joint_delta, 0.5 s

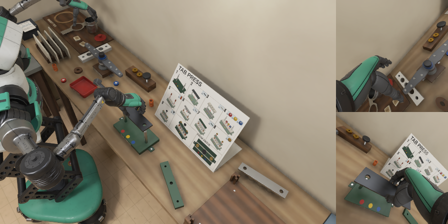R joints 139 74 -125 124 79 -57 39, 480 -233 168, 2 1 -100, 97 26 2, 37, tips 15 23 124, 21 73 125, 5 77 126, -12 68 121, -27 72 109. L joints 118 94 -84 116 86 -80 22, 439 407 258, 1 0 -100, -100 0 -1, 96, tips 15 12 123, 21 -106 124, 4 -106 125, -13 -107 122, -28 -104 102. Torso joints 247. Base. Camera 309 -985 1064, 27 59 -77, 91 -41 0

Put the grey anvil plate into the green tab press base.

R429515519512438523526485t503524492i500486496m500490497r500500500l500500500 L500501500501500500500500 B500500500
